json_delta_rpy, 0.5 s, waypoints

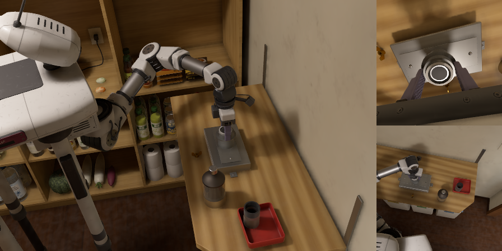R 646 -172 101, 0 0 -100, -32 -95 0, 57. Base. Camera 143 -1059 1007, 29 70 -65, 89 -44 -8

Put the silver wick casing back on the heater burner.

{"arm": {"position": {"x": -0.2, "y": -0.1, "z": -1.6}, "rotation": {"roll": 0.3, "pitch": 0.1, "yaw": 0.4}, "grip": 0.69}, "base": {"forward": -0.3, "left": 0.0, "turn_left": 0.0}}
